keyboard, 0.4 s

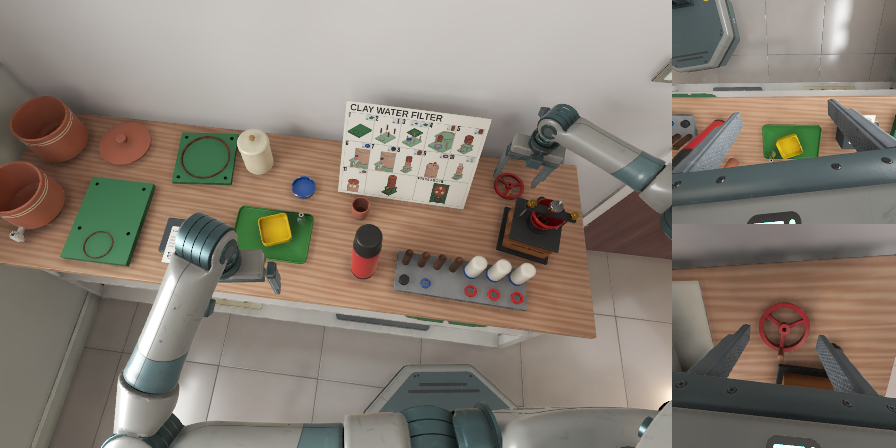R 526 1071 614, 0 100 0, 95 0 -33, 99. L -190 833 221, 0 100 0, -100 0 -1, 128. Base. Camera 1827, 0 92 40, 100 0 0

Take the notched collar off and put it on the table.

R> d1 r118 s9 q24
